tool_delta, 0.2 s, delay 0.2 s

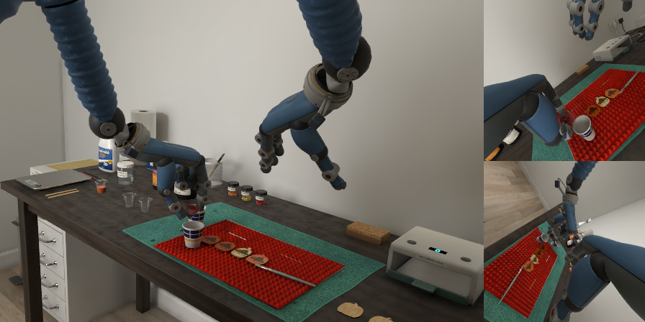R 145 259 970, 33 87 38, -75 -1 66, 154, tips 26 -17 196, 37 167 198, 7 168 200, -22 168 194. L -112 417 1138, 22 97 13, -80 26 -55, 14, tips 27 -46 198, 29 -101 200, 11 -72 102, -18 -69 90. Camera 1288, 1 24 97, 100 -6 0

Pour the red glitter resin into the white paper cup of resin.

R500500500500500500500t500500500i500500500m500500500r500500500 L506502499505478506486t501494499i501506499m500500500r500500500
